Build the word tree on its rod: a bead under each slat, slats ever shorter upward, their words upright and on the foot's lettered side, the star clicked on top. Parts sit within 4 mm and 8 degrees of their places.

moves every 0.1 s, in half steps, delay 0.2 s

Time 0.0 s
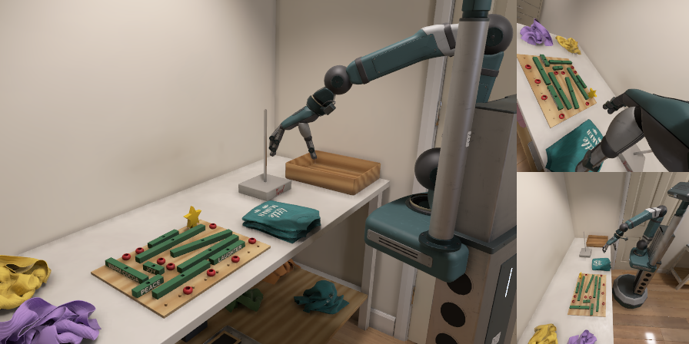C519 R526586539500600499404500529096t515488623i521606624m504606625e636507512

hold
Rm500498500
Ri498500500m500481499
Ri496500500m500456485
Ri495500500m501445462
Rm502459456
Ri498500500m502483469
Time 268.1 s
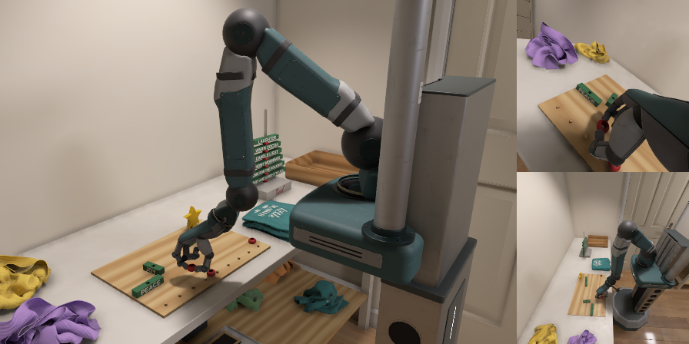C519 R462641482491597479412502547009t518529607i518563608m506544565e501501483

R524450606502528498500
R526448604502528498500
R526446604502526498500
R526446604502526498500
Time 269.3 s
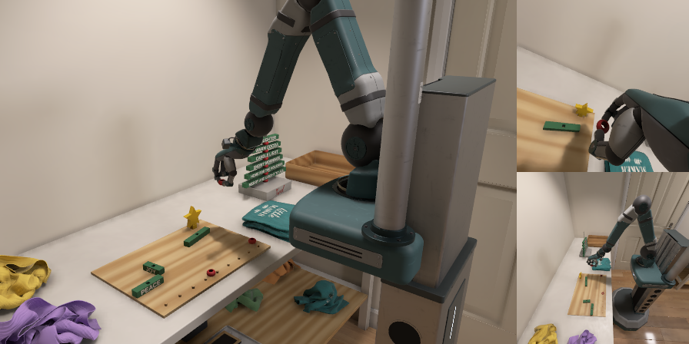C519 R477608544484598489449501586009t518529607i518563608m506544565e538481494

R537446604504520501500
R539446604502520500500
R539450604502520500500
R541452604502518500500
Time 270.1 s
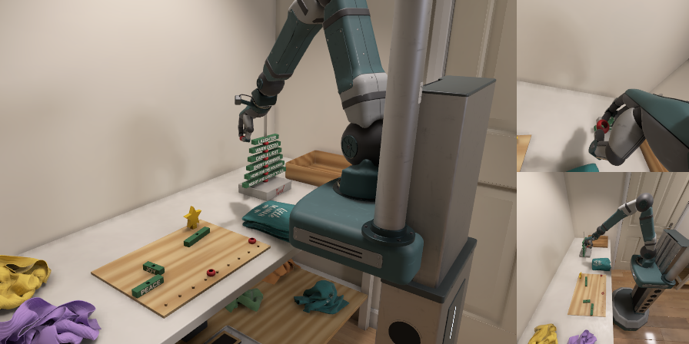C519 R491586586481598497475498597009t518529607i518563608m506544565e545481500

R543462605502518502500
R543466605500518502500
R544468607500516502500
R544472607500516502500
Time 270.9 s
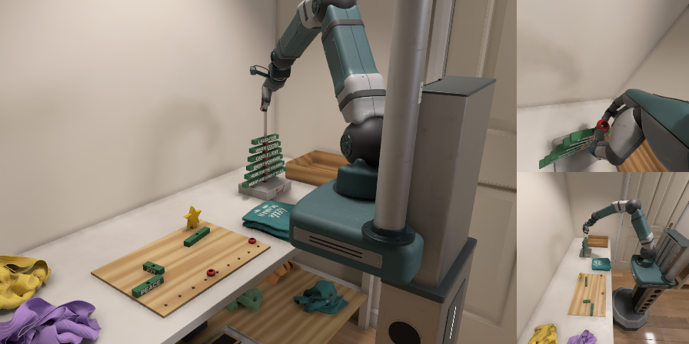C519 R508573628478598500500500600009t518529607i518563608m506544565e546493521

R511498522
hold
hold
hold
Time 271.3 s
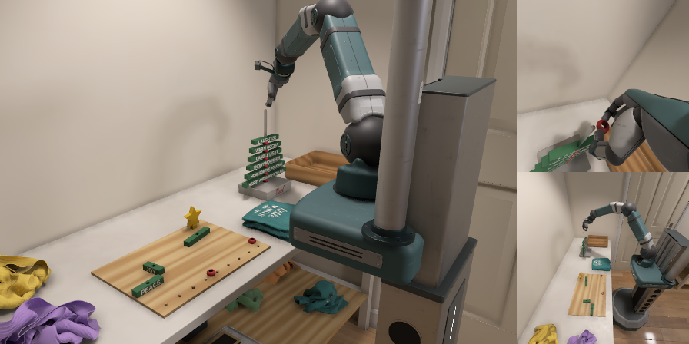C519 R511572636477597501505501600009t518529607i518563608m506544565e547496525

hold
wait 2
R492502501
R486504502500498500500
R484506502
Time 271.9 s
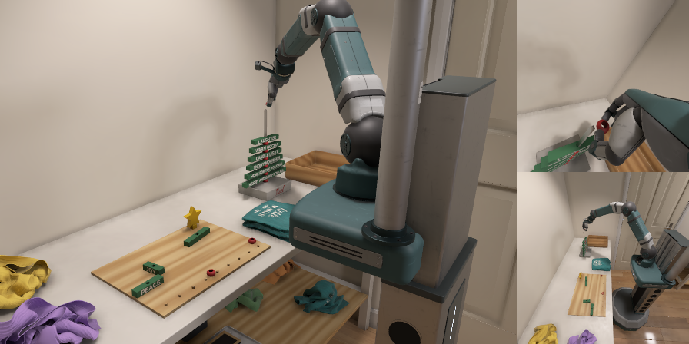C519 R511572636477597501504500600009t518529607i518563608m506544565e546496525

R488506502500498500500
R494506501
R498508500
R500512500
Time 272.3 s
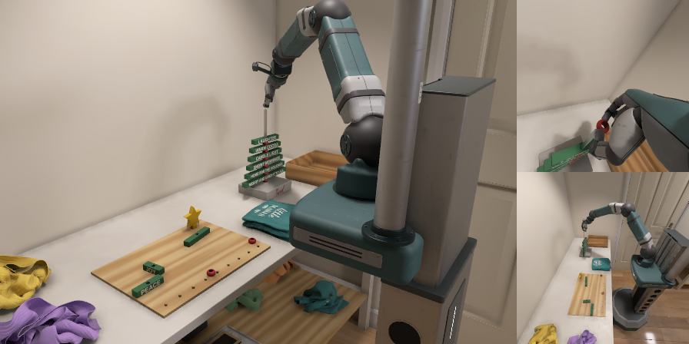C519 R508573637477597500503500600009t518529607i518563608m506544565e545497526

R500516500
R500516500
R500518500
R500518500
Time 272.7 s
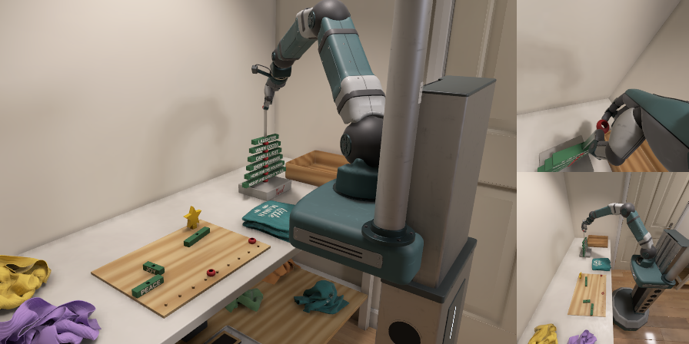C519 R508575637477597500503500600009t518529607i518563608m506544565e545498526

R500520500
R500520500501508508500
R502522498502518516500
R502524498503524523500
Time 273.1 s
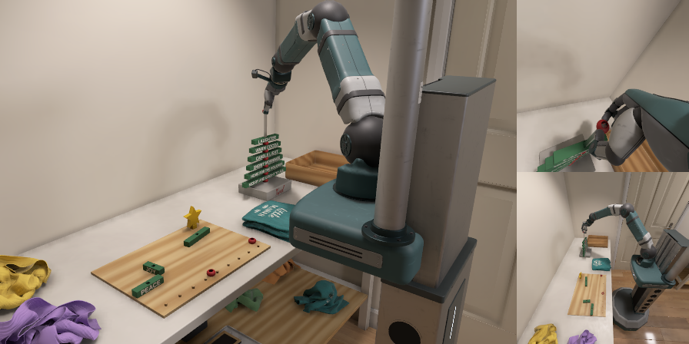C519 R508580637476597501504500600009t518529607i518563608m506544565e545499527

R502526498503526525500
R502526500505526525500
R502524500505524523500
R500528498504514515500
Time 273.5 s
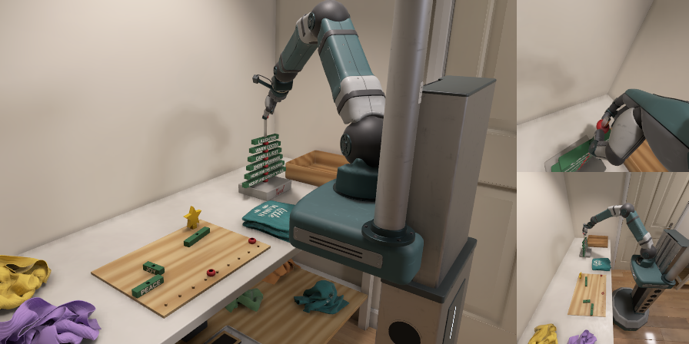C519 R508584637464593507519500598009t518529607i518563608m506544565e545498527

R500536500
R500550500
R500558500500500500500
R500550500
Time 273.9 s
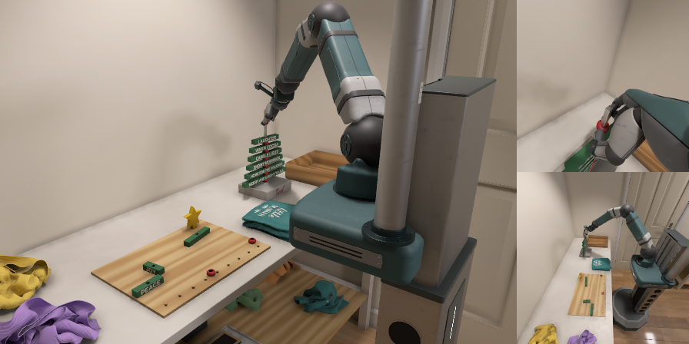C519 R507591637455588514529500596009t518529607i518563608m506544565e545501529

R500536500
R500518500
R500508500
hold
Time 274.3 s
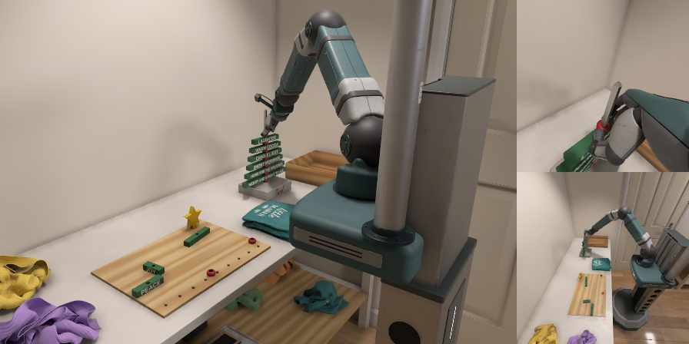C519 R507600637455588514529500596009t518529607i518563608m506544565e544504532

hold
Ri500498499
Rt500501500i500499500
Rt500498500i500502500
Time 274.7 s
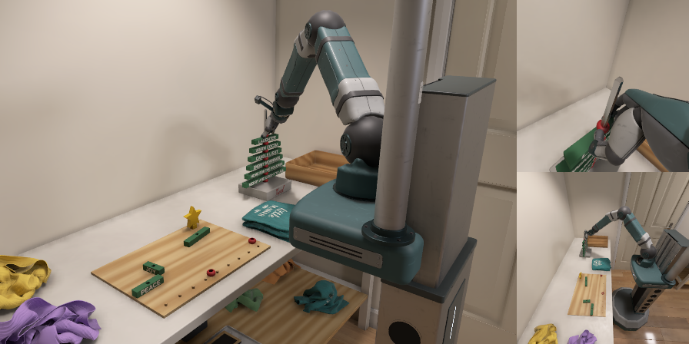C519 R507601637455588514529500596009t518529607i518563608m506544565e544504532

Rt500495500i500504500
Rt499491500i499510499m500500502
Rt498491501m500500506
Rt498491501m500500506
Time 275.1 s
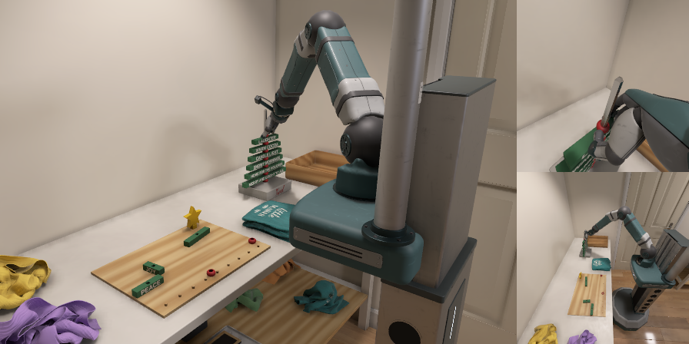C519 R507601637455588514529500596014t518526607i518566608m506544565e544504532

Rt498494499m500500506
Rm500500504
Rt500502499i500499500m500500503
Rt500506499i500497500m500500499
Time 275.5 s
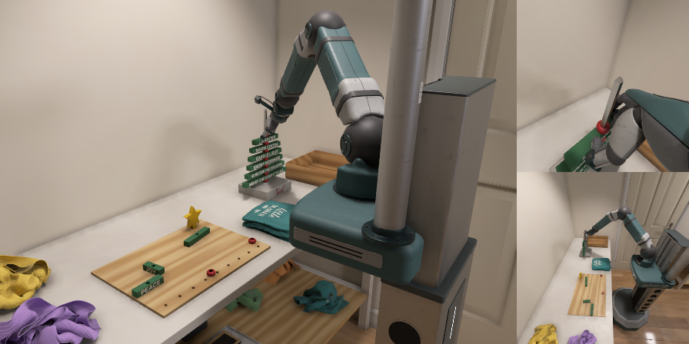C519 R507601637455588514529500596027t516517607i517574607m506544571e544504532

Rm500500497
hold
Rt500497501i499505501m500500503
R500492500t499488509i498515512
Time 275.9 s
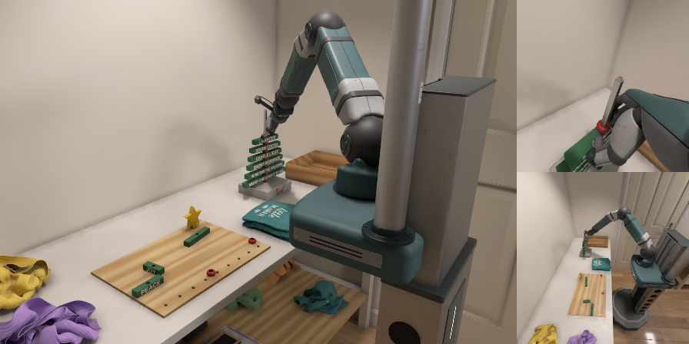C519 R507601637455588514529500596021t516522606i517571607m506544571e544504532

R500484500t499485513i499512512m500500503
R500480500t498487512i500510510
R500478500t499491507i500504504
R500484500t497497502i500502501
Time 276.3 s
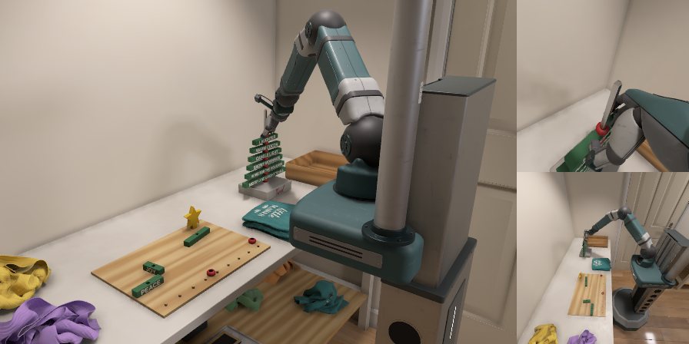C519 R507598637455588514529500596039t516510616i515584618m506543574e544503531

Rt499500500
R500498500t501502499
hold
hold
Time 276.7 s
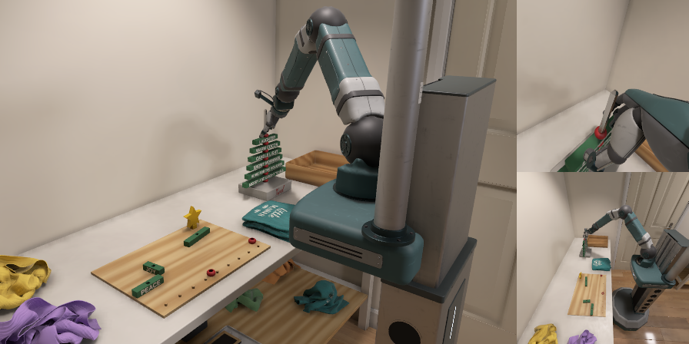C519 R507596637455588514529500596044t514506620i515587620m506543574e545502530

Rt501499500i500502501
Rt500494503i499507504
Rt502489504i500513504
Rt499485503i500515502
Rt501489501i501508500
Rt500493499i500505499
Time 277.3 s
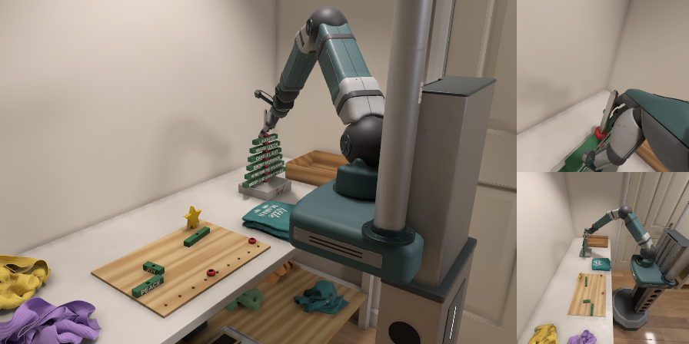C519 R507596637455588514529500596058t516498623i515598624m506543574e545502530

Rt500497499
hold
Rt499499500
hold
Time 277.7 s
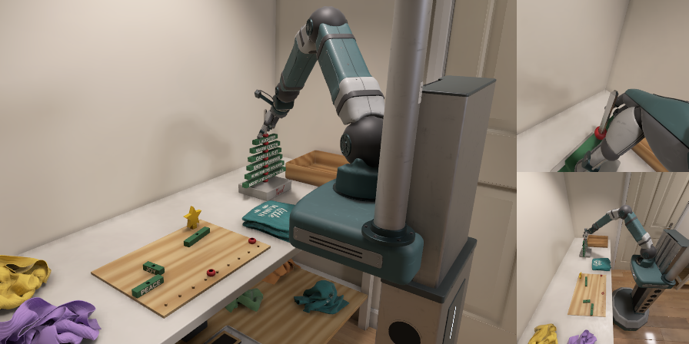C519 R507596637455588514529500596072t516488623i515606623m506543574e545502530

hold
hold
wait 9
R513490492501498496500t500505501i500490502
R527484477501494490500t500511501i500482502
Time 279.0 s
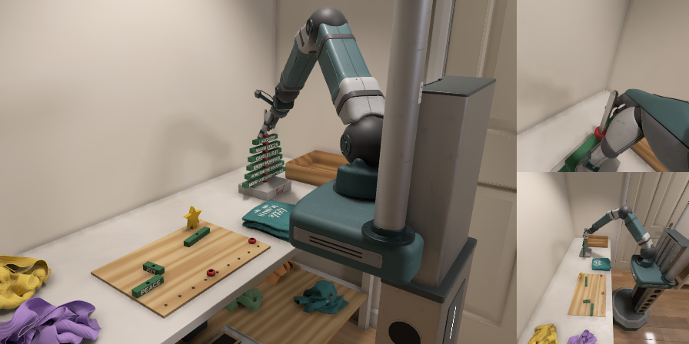C519 R507596637455588514529500596072t515488623i515606623m506543574e545502530

R537482452501480478500t500513501i500484501
R538488430501466464500t500513500i500488500
R531496417498454455500t500512500i500488500
R522506412494446451500t500512500i500488500
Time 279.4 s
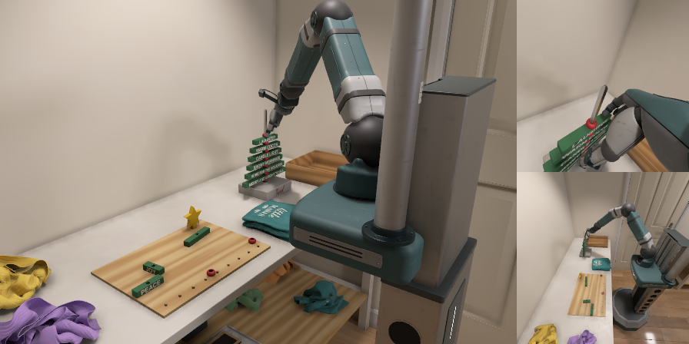C519 R514593628467594510516495599049t515502624i515587625m506543574e548495524

R510514413488442450500t500512500i500488500
R501520415486440454500t500511500i500489500
R491524416482436455500t500510500i500495500
R483528417479434459500t500509500i500496500
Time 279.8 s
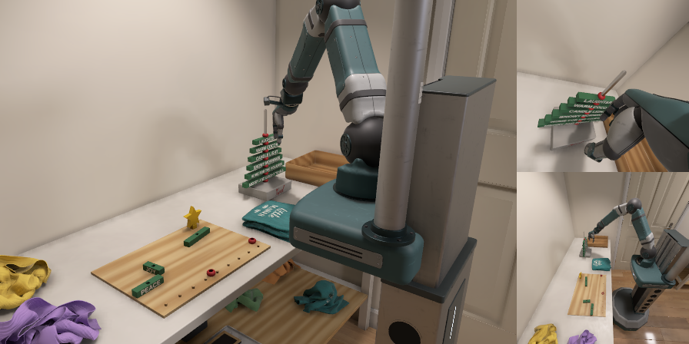C519 R519595610500600497475502597027t515516624i515572625m506543574e548489516

R476530420477434461500t500501499i500495499m500500499
R472532424476432465500t500502500i500498500m500501500
R465534429476432469500t500502500i500497500m500500499
R459534430474430470500t501507499i501495499m500500497
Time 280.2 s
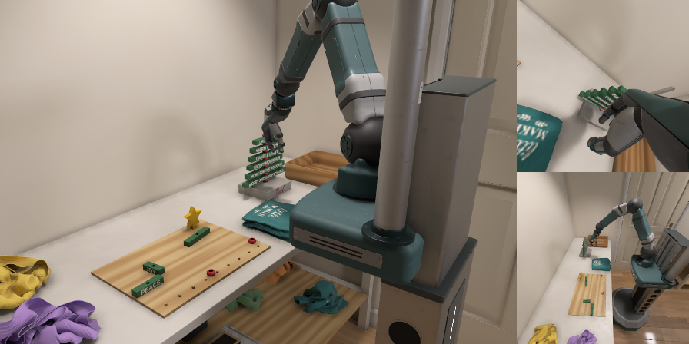C519 R516601593530595490438527573018t515522624i515567625m506544574e545488514

R455536431473428472500t500501500i500499500m500500501
R452536433473428474500t500500501i500503500
R450536435473428476500m500500502
R450536439472428480500
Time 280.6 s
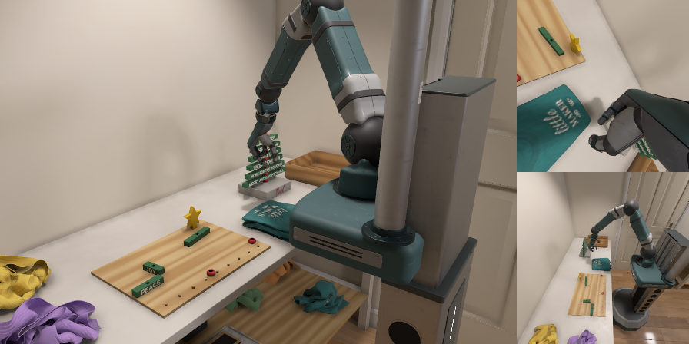C519 R508608579552585496419551528015t515525624i516566625m506544574e537492516

R449536441474428482500
R449534443474428484500t500500499
R449534445474428486500
R449534447472428486500
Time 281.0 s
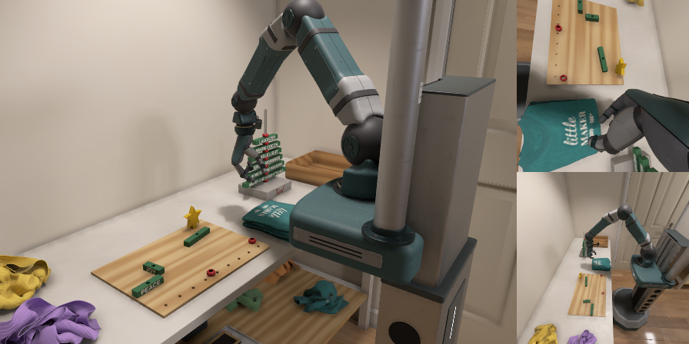C519 R498615567562578511426562475016t515525625i516569625m506544574e526498518

R448534449471428488500
R450534451471428492500
R450534453471428494500
R449534455471428494500
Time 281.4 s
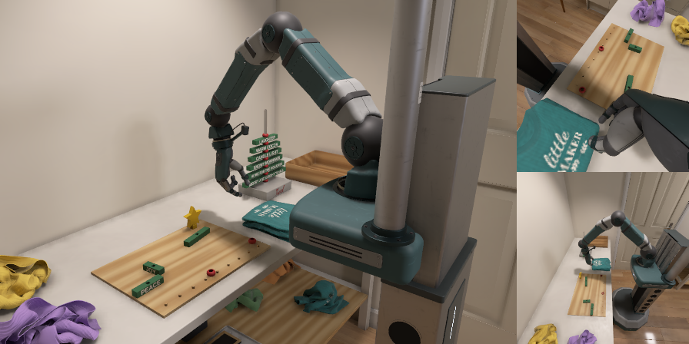C519 R487622557558577527457557430016t515525624i516569625m506544574e513507518

R448532455468428496500
R447532457466430498500
R447532457466430499500
R445534458464430501500
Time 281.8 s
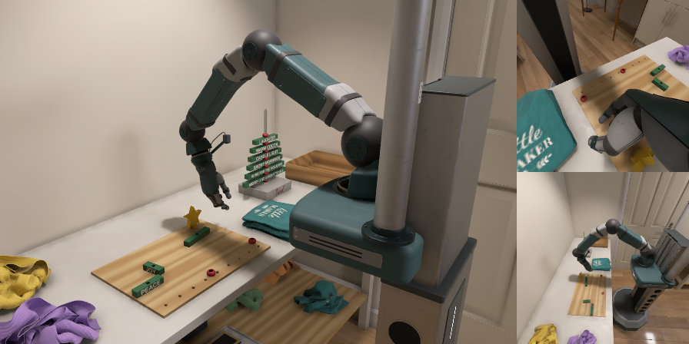C519 R475629547543583536502539408016t515525624i516569625m506544574e502518515

R445532458464432501500
R445532460461434503500
R450530465463438503500
R456528470467446506500
